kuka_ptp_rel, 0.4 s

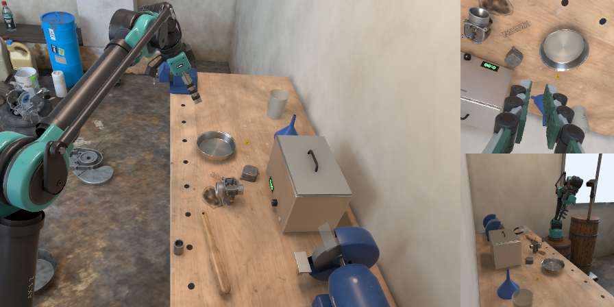R joints -66 25 78 -22 75 58, 596 599 317, 43 8 -90, -19 98 0, 16. Camera 513 -301 903, 18 73 -66, 98 -12 13

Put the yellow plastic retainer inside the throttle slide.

PTP_REL {A1 4.19, A2 5.96, A3 5.07, A4 4.10, A5 -4.52, A6 -13.76}
